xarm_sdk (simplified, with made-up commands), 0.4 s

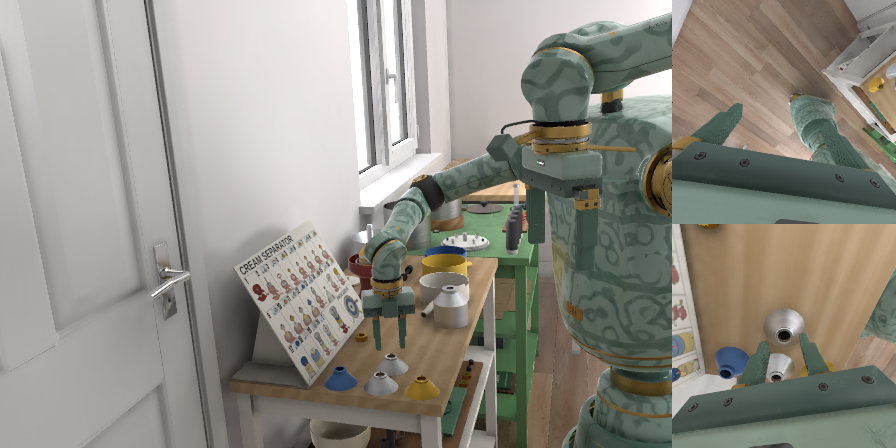R 487 -184 61, 1 0 -100, -99 12 0, 42. L 390 380 424, 0 0 -100, 0 -100 0, 110. Base. Camera 769 1092 662, -14 -96 -24, -98 16 -8
right.set_servo_cartesian([486.7, -184.1, 60.8, -179.7, 0.2, -96.6])
right.set_gripper_position(323)
left.set_servo_cartesian([390.5, 380.5, 424.2, -180.0, -0.1, 0.1])
left.set_gripper_position(850)
base.move(0.0, 0.0, 0.0)

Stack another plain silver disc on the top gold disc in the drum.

right.set_servo_cartesian([485.7, -184.5, 37.0, -179.9, 0.1, -96.6])
left.set_servo_cartesian([390.5, 380.3, 424.2, -180.0, -0.1, 0.1])
base.move(0.0, 0.1, 0.0)
